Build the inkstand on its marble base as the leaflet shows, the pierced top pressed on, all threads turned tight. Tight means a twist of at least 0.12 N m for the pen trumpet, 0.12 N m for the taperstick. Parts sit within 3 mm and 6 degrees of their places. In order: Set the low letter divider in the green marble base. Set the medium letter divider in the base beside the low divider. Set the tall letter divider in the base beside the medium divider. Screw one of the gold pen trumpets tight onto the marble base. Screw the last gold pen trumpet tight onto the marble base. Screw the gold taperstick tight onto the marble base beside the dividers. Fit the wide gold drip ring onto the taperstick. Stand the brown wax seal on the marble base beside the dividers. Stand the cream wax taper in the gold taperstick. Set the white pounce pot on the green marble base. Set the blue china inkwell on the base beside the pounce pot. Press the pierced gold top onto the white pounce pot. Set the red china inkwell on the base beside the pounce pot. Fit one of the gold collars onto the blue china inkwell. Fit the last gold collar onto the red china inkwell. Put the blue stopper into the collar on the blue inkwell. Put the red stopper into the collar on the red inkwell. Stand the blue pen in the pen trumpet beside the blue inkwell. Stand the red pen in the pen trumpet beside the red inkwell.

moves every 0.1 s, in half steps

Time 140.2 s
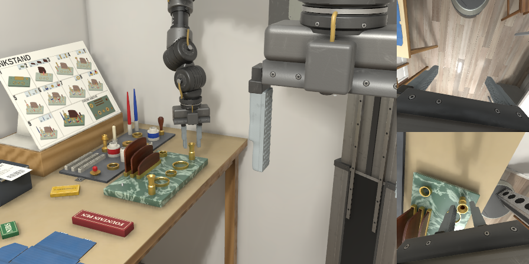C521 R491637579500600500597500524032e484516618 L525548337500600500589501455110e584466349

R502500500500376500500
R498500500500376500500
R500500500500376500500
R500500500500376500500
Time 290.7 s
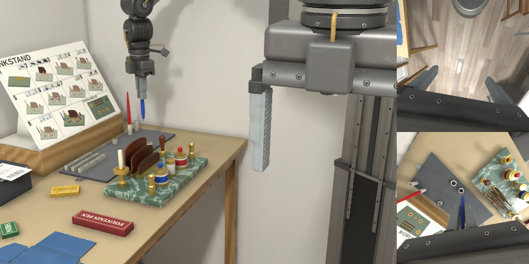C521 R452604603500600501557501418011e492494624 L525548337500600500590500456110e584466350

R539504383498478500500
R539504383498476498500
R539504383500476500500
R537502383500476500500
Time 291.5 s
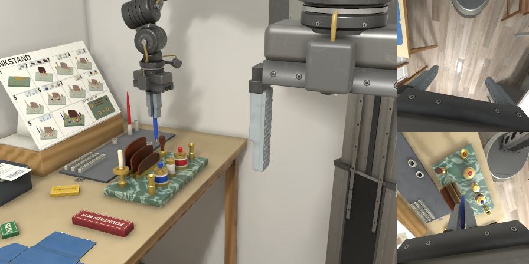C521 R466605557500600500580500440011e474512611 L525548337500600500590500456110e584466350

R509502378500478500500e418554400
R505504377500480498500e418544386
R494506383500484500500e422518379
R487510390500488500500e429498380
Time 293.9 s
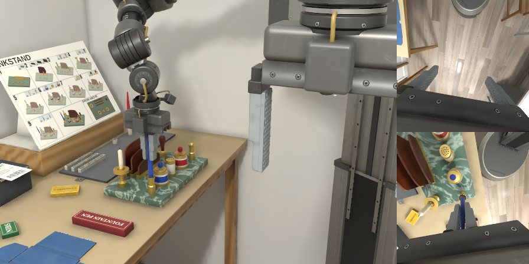C521 R464622522500600500589500454011e453525575 L525548337500600500590500456110e584466350

hold
hold
R500500500500500500510
R500500500500500500509
hold
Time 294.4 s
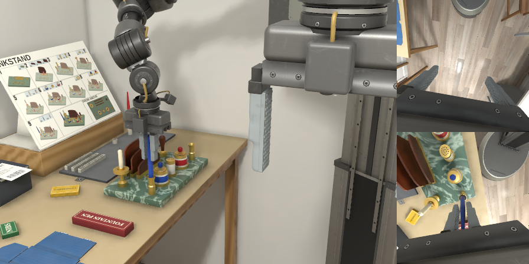C521 R464622522500600500589500454021e453525575 L525548337500600500590500456110e584466350

hold
R500490500
R500474500
R500446500
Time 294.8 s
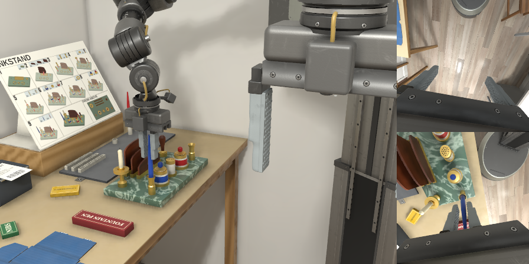C521 R464620522500600500589500454020e453524575 L525548337500600500590500456110e584466350

R500416500e491448505
R498402514e495432519
R491410541502504500500
R483438572502512498500
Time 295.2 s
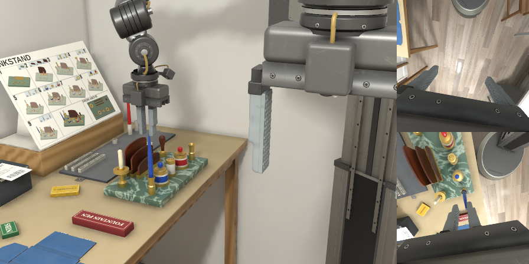C521 R463603524500600500589500454020e452513580 L525548336500600500590500456110e584466350

R476472601500520498500
R472496617500526500500
R470506625500532500500
R471506621500534500500
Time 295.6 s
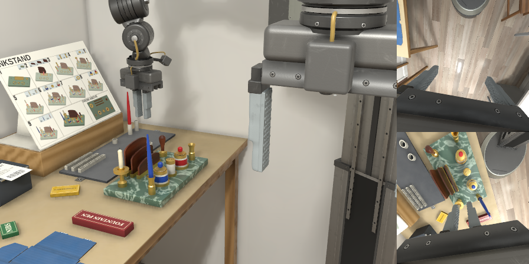C521 R458600546500600500580500440020e464509601 L525548337500600500590500456110e584466350

R471506621500534500500
R471504619500536500500
R471504621500536500500
R471506621502536502500
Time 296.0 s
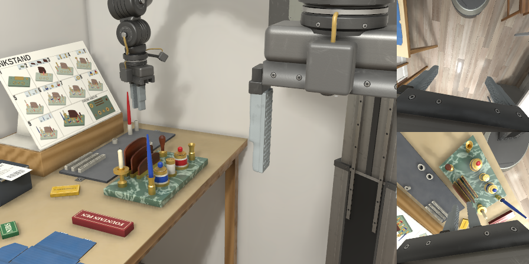C521 R452601569501600500563499423020e479505616 L525548336500600500590500456110e584466350

R469506622502534502500
R469506620500534500500
R469504620500536500500
R471504619500536500500
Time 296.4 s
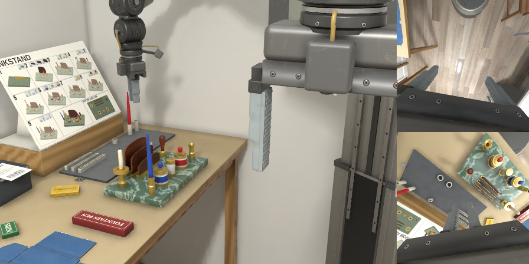C521 R446602593501600500543499410020e489502623 L525548337500600500590500456110e584466350

R471504619502536502500e526500515 Le498500500
R471506621502534502500
R469506618500534502500
R471506621500534500500
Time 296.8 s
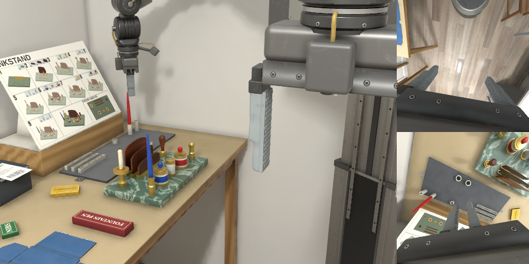C521 R441603613500600500524500403020e492502624 L525548337500600500590500456110e584466349

R469504620502534500500
R470504617502530500500
R470506615502524500500
R475504599502516500500
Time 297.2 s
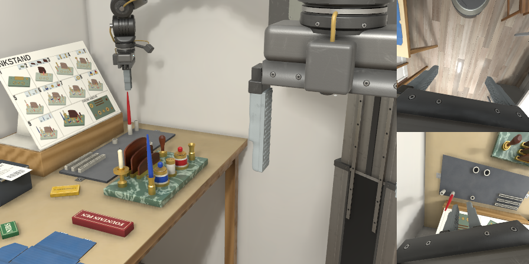C521 R434604639500600500500500400020e485505620 L525548337500600500590500456110e584466349

R481504572
R489502541
R495502517
hold
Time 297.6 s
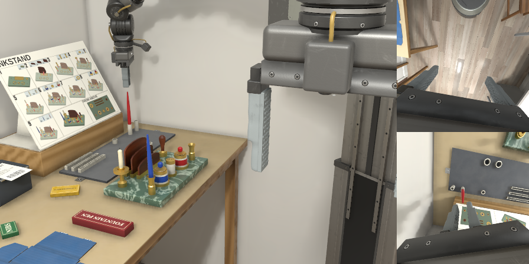C521 R431605649500600500497500400020e479509615 L525548337500600500590500456110e584466349

R500498500500502500500
hold
R500500500
R500504498
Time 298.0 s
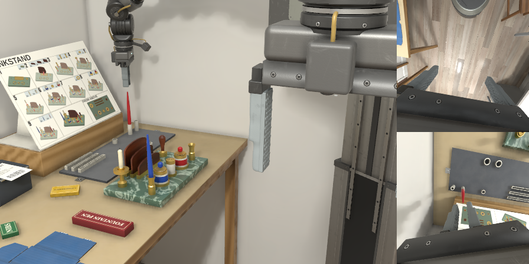C521 R431604649500600500496500400020e478509615 L525548337500600500590500456110e584466349

R500514498
R500530500
R500558500
R500580500
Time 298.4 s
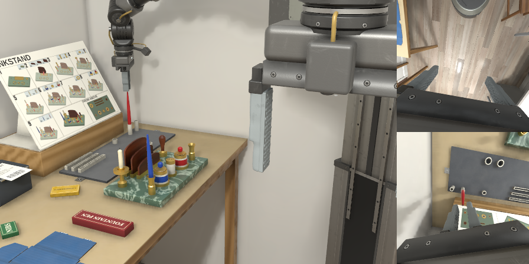C521 R431610649500600500496500400020e477512613 L525548336500600500590500456110e584466349

R500586500
R500578502
R500556500
R500534500e500526490
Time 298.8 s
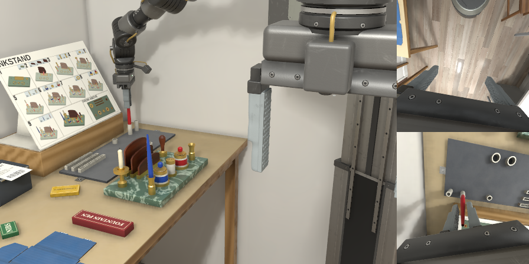C521 R431624649501600500496500400020e475524608 L525548337500600500590500456110e584466349

hold
R502504500
hold
R500500500500500500488
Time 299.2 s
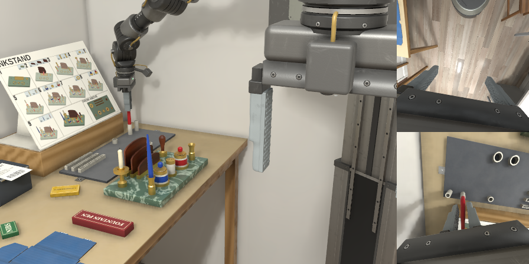C521 R432627649500600500496500400020e475525608 L525548336500600500590500456110e584466349

hold
hold
hold
hold
hold
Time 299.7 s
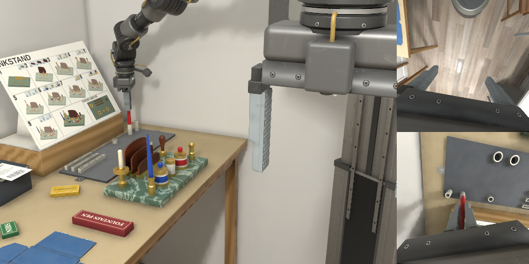C521 R431627649500600500496500400011e475525608 L525548337500600500590500456110e584466349

R500498500500500500496
R502486500
R500470500
R499442496
